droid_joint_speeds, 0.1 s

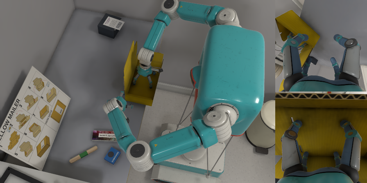R joints 66 38 -87 100 70 -71 34, 398 -138 814, 0 0 -100, 71 70 0, 122, tips 0 -68 124, 68 0 123, 0 68 123, -67 0 123. L joints 66 47 -77 91 103 -48 -46, 473 98 900, -1 -57 -82, 2 82 -57, 87, tips 0 50 124, 50 0 123, 0 -50 123, -50 0 123. Torso joints 495. Base. Camera 247 824 2283, 10 -51 -86, -98 -22 2

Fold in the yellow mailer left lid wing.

[0.00, 0.00, 0.00, 0.00, 0.00, 0.00, 0.00, 0.15, 0.000, 0.000, 0.000, 0.000, 0.000, 0.000, 0.000, 0.000, 0.000, 0.000, 0.000, 0.000, 0.05, -0.05, -0.13, 0.37, -0.36, 0.17, 0.56, 0.31, 0.000, 0.000, 0.000, 0.000, 0.000, 0.000, 0.000, 0.000, 0.000, 0.000, 0.000, 0.000, 0.000, 0.000, 0.000, 0.00]
